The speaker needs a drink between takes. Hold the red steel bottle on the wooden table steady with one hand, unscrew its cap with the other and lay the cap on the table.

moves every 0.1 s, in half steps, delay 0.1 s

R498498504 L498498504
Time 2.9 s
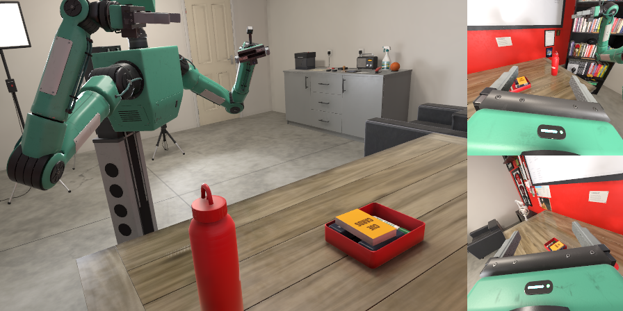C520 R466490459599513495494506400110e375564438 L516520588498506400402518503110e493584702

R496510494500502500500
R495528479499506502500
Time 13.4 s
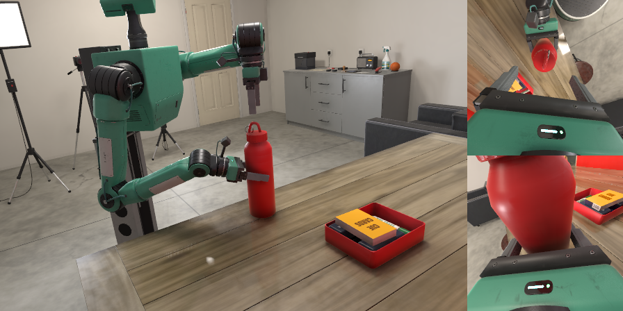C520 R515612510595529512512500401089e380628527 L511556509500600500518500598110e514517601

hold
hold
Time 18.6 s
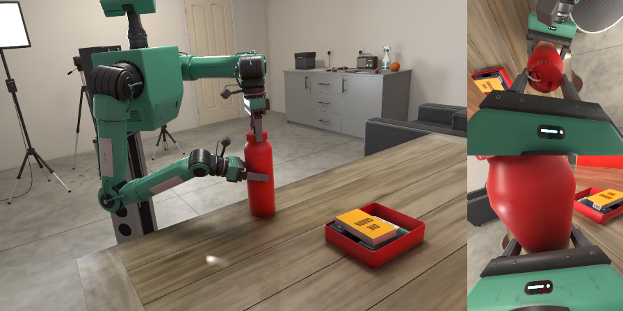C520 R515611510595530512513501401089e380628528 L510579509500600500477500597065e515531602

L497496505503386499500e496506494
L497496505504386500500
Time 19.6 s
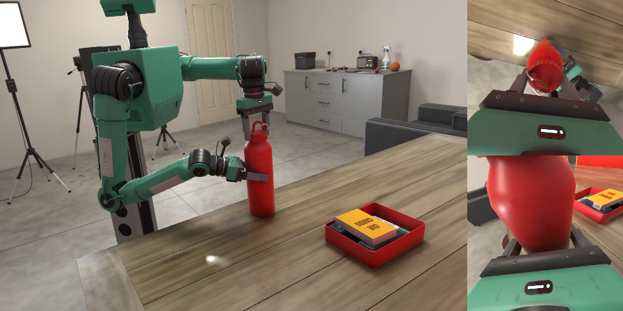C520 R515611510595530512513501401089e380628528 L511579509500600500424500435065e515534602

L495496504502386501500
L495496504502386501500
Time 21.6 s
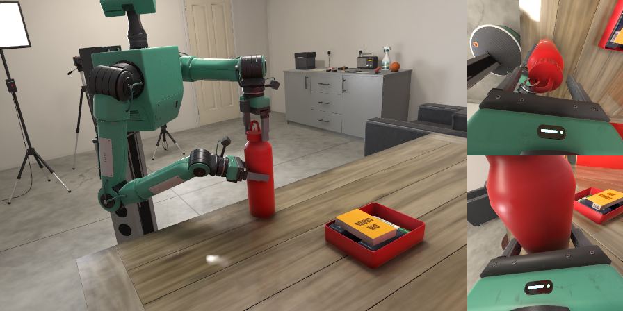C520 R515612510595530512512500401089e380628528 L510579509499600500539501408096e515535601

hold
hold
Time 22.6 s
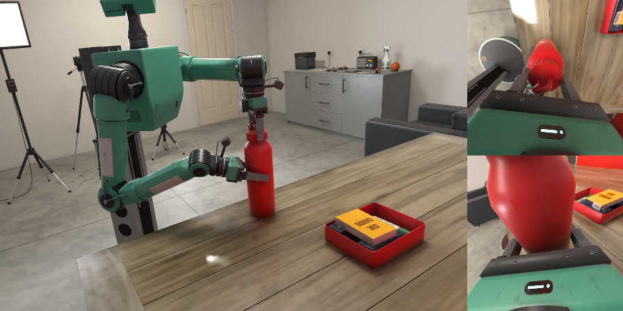C520 R515612510595530512512500401089e380628528 L510579509499600500525500403065e515535601

L498498504500424500500
L498498504501404498500
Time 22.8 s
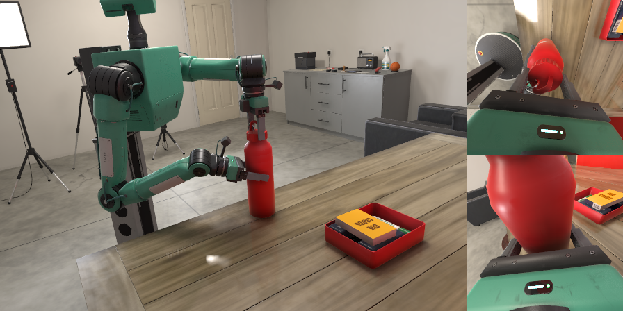C520 R515611510595530512513500401089e380628528 L510578509499600500540500408065e515535601

L498498504501402498500e496512494
L498496504501410498500
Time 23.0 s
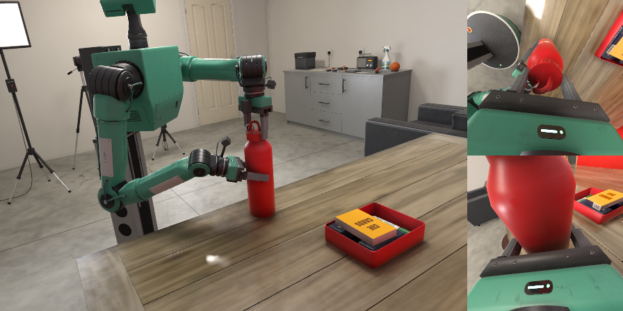C520 R515612510595530512513500401089e380628527 L510578509499600500568500426065e515535602

L496492503500434500500
L496482503500468500500
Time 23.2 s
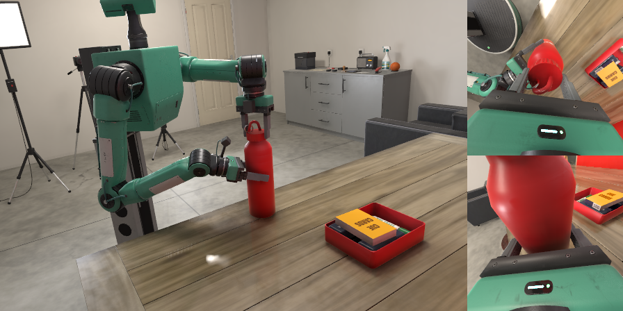C520 R515612510595530512512500401089e380628528 L510578509500600500588500452065e515537601

L496482503
L498488504
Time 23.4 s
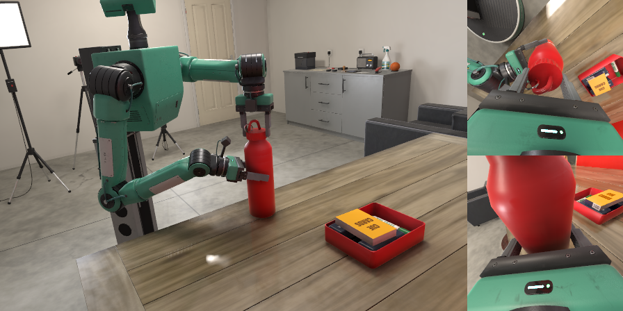C520 R515611510595530512512500401089e380628528 L510577509499600500594501465065e515536601

hold
hold
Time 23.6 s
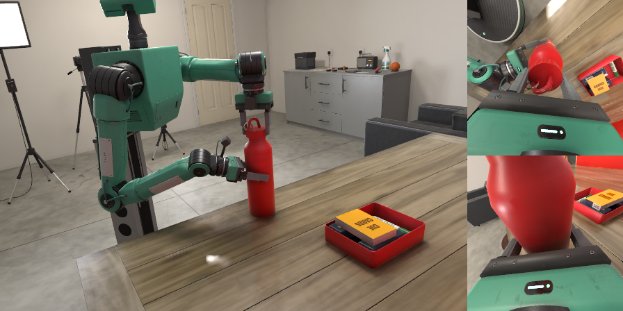C520 R515612510595530512512500401089e380628528 L510576509499600500594501465065e514536601

hold
L498466504
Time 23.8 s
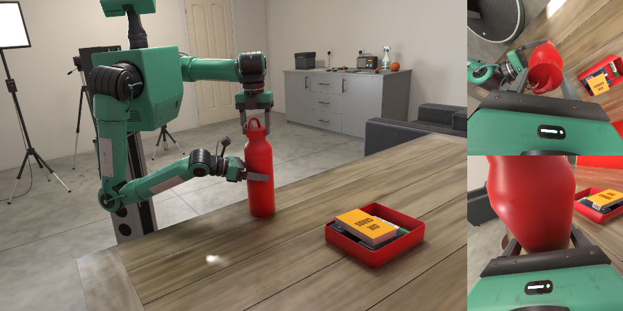C520 R515612510595530512512500401089e380628528 L510576509499600500594501465065e515536601

R496492503 L498436504e502446496
R496484503e503502499 L497430501e499436497
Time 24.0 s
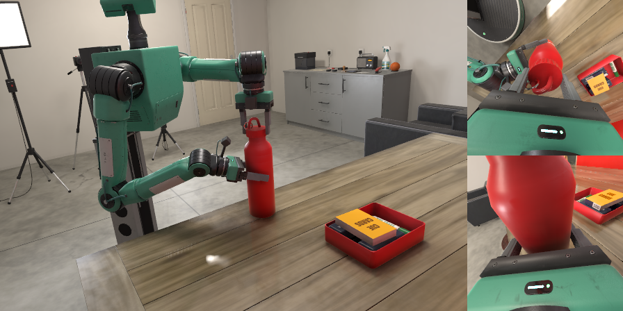C520 R515612510595530512512500401089e380628528 L510574509499600500594501465065e515535601

R496474500e511502497 L498446504e498444499
R497470492e513502489 L498462504e498460499
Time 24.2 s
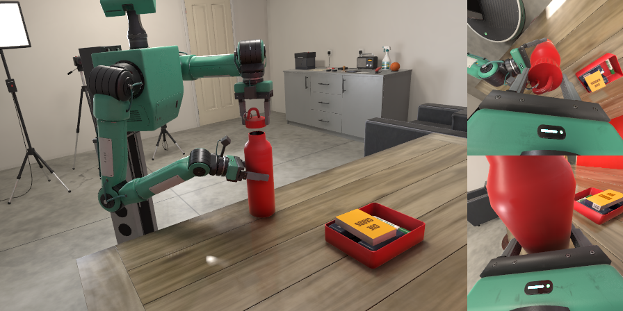C520 R515611510595530512512500401089e380628528 L510567509500600500594500465065e515527601

R494472481e510500480 L502472505e499468502
R489476461500504500500e504500475 L510484512e503482508
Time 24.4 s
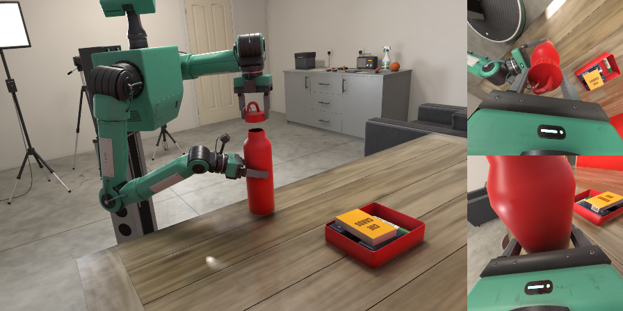C520 R515608509595530512512500401089e381628527 L510563509500600500594500465065e515523601

R481478441500510500500e500500473 L520492522500504500500
R476480420498516499500 L534502535500506500500
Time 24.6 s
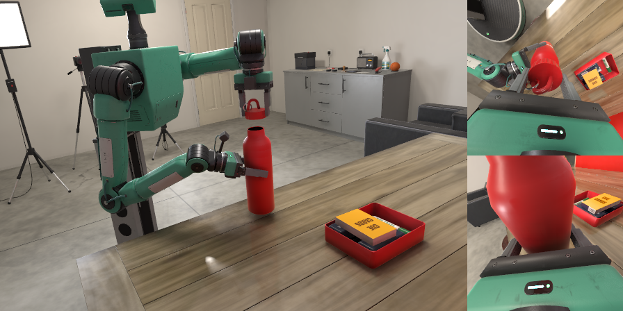C520 R514606505595530511512501401089e381628525 L511561509500600500594500465065e515520602

R474482406500522500500 L546512546500510500500
R472486398499524502500 L556534553500512500500
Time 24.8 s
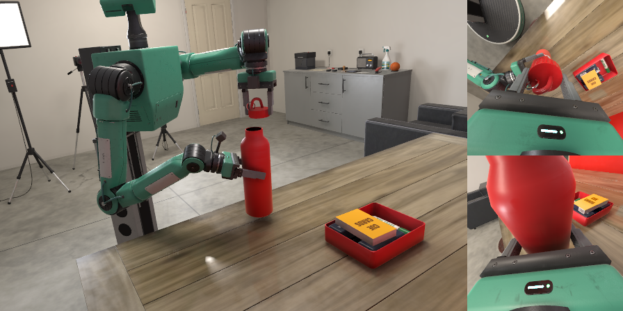C520 R512605497595530506506500400089e380628522 L515561512499600500593500463065e516521605

R472488396499524502500 L558556554500514500500
R471490395500524500500 L550576548500514500500
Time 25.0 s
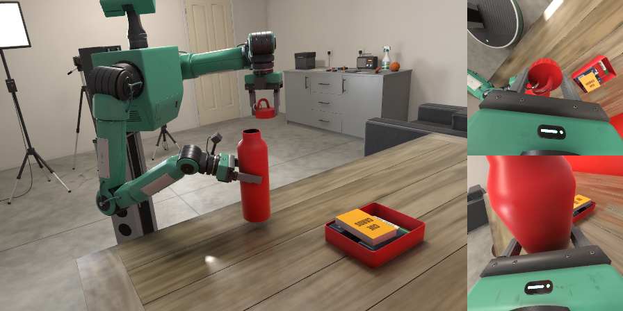C520 R509603486595531498498500400089e380628520 L521564518499600500591500459065e519522610

R471490395500524500500 L538586540500514500500
R470492397500524500500 L527594530500514500500
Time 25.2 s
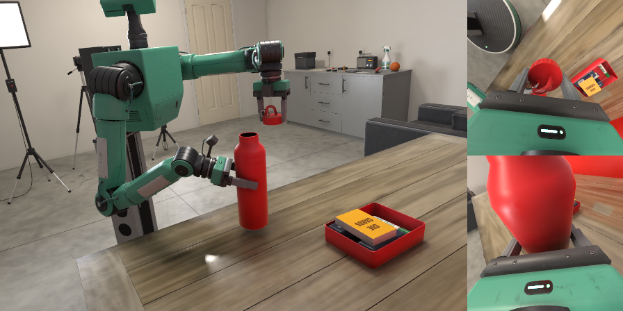C520 R506603475594532490490500401089e380627518 L526572523499600500589501454065e521527615

R470492397500524500500 L519600523500514500500
R468492396500526500500 L513604518500514500500
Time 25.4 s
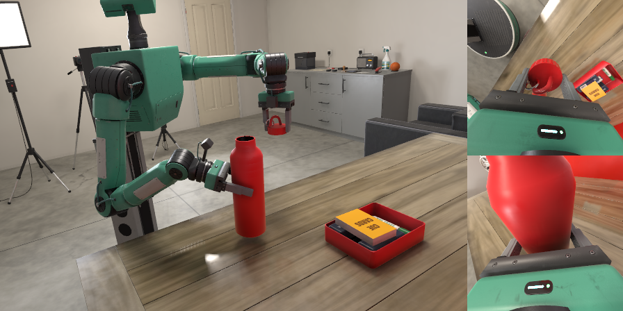C520 R503603464593532482481500402089e381627515 L530582525499600500586501450065e522532618

R468492396498526499500 L511604514500514500500
R470492397498524499500 L508602511498514499500
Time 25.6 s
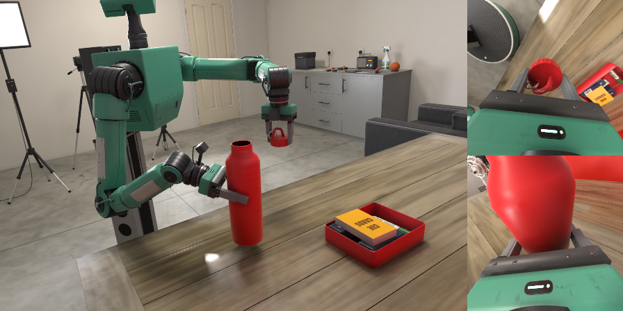C520 R500602453591532474473501404089e382627513 L532593527499600500584501445065e523538620

R470494397498524499500 L504602509498514499500
R468494396498524499500 L501604507498514499500
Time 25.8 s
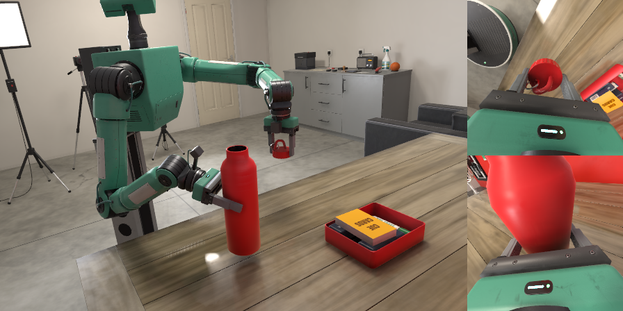C520 R498602442589532466464500407089e383627511 L533604528499600500581501441065e522544621

R467496398499524497500 L502602505500514500500
R467496398499524497500 L500596504500514500500
